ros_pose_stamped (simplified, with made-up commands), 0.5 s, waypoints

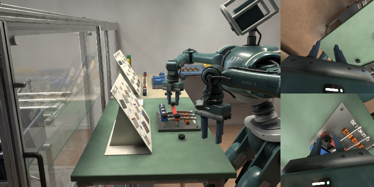R 363 -213 79, 0 0 -100, -80 60 0, 39. L 298 403 134, 0 0 -100, 63 -78 0, 46. Base. Camera 505 1224 493, 3 -97 -24, -100 -2 -4
right_pose: {position: {x: 0.3627, y: -0.2129, z: 0.0791}, orientation: {x: 0.449, y: -0.894, z: -0.002, w: 0.001}}
right_gripper: {position: 0.0386}
left_pose: {position: {x: 0.2977, y: 0.4026, z: 0.1339}, orientation: {x: 0.943, y: 0.334, z: 0.000, w: 0.000}}
left_gripper: {position: 0.0456}
base: {forward: 0.0000, left: 0.0000, turn_left: 0.000}

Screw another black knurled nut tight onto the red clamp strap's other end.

right_pose: {position: {x: 0.3631, y: -0.2130, z: 0.0791}, orientation: {x: 0.422, y: -0.907, z: 0.000, w: 0.000}}
right_gripper: {position: 0.0000}
left_pose: {position: {x: 0.2976, y: 0.4023, z: 0.1342}, orientation: {x: 0.943, y: 0.334, z: 0.000, w: 0.000}}
base: {forward: 0.0000, left: -0.0001, turn_left: 0.000}
